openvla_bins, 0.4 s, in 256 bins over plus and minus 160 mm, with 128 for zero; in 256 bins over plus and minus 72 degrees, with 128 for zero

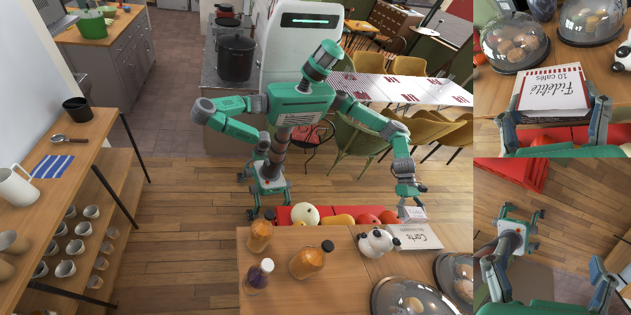R 119 51 1212, -9 65 75, -97 10 -21, 116. L 770 252 886, 6 99 -13, -99 4 -15, 95. Base. Camera 1327, 9 -66 -75

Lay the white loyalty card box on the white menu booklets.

127 128 128 128 128 128 255 141 169 110 128 126 125 196 128 128 128
